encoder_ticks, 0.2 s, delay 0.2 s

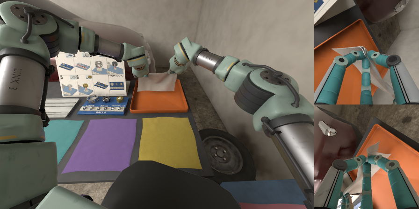R joints 98 -7 -91 49 -131 67 26, 744 127 173, 68 25 -69, -65 -23 -73, 4, tips 0 -10 147, 8 6 147, -9 6 148. L joints -55 146 42 95 -131 62 75, 686 308 152, 68 25 -69, 65 24 72, 4, tips 0 10 147, 8 -6 147, -8 -6 148. Torso joints 240. Base. Head 18 42. Camera 106 28 483, 70 23 -67, 31 -95 0
3167,1974,1009,2604,560,2805,2340,4,0,-10,147,8,6,147,-9,6,148,1417,3713,2532,3127,555,2753,2904,4,0,10,147,8,-6,147,-8,-6,148,240,0,0,2048,2252,2525

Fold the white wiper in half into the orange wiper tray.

3149,1976,1004,2611,523,2765,2382,0,0,-7,145,7,4,147,-7,4,147,1382,3714,2527,3122,473,2737,2967,0,0,6,146,7,-4,147,-7,-4,147,240,0,0,2048,2252,2525
